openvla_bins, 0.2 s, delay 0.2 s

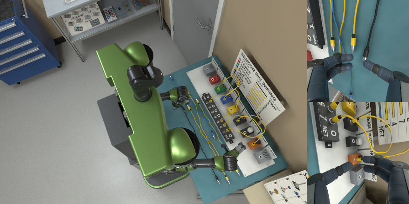R 536 276 1407, 68 -39 62, 39 -52 -76, 21, tips 0 -20 130, 12 18 130, -12 19 130. L 218 20 1641, 41 16 90, -80 53 27, 20, tips 0 19 129, 12 -18 130, -12 -18 130. Base. Camera 2434, -11 -39 -92

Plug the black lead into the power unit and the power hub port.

112 163 128 100 114 152 43 128 128 128 128 128 128 128 128 128 127 128 129 127 127 129 41 128 128 128 128 128 128 128 128 128 128 128 128
